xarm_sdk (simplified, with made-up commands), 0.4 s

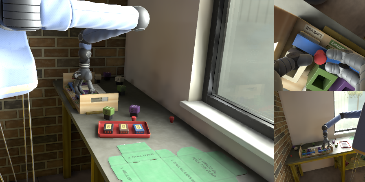R 633 131 936, -1 0 -100, -5 100 0, 26, tips 0 -25 159, 15 23 160, -15 23 159. Base. Camera -478 -1319 1518, 71 65 -28, 69 -72 6
arm.set_servo_cartesian([632.7, 130.6, 935.6, 179.9, -0.4, -176.9])
arm.set_gripper_position(142)
arm.move_thumb(0.0, -25.0, 158.5)
arm.move_index(15.2, 23.0, 160.2)
arm.move_middle(-15.2, 23.1, 159.5)
base.move(0.0, 0.0, 0.0)

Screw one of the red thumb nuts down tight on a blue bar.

arm.set_servo_cartesian([632.7, 132.1, 934.2, 179.4, 0.0, -134.1])
arm.set_gripper_position(143)
arm.move_thumb(0.0, -24.4, 158.5)
arm.move_index(15.2, 23.3, 160.1)
arm.move_middle(-15.2, 23.7, 160.4)
